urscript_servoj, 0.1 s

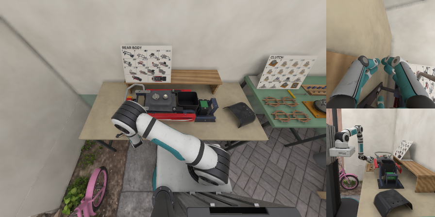R joints -66 65 111 31 -67 57, 420 508 73, 77 55 -33, 63 -60 48, 82, tips 0 -16 146, 16 -5 147, 10 13 147, -67 92 132, -15 -5 147. Torso joints 713. Base. Head 0 57. Camera 11 190 906, 54 0 -84, 0 -100 0
servoj([-1.1475, 1.1258, 1.9407, 0.5457, -1.1745, 0.9950])
rq_move(123)
set_thumb([0.000, -0.016, 0.146])
set_index([0.016, -0.005, 0.147])
set_middle([0.010, 0.013, 0.147])
set_ring([-0.067, 0.092, 0.132])
set_little([-0.015, -0.005, 0.147])
set_torso([0.713])
set_base([0.000, 0.000, 0.0000])
set_head([0.0013, 0.9957])

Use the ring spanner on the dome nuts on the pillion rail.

servoj([-1.1171, 1.1696, 1.8889, 0.5495, -1.1925, 0.9975])
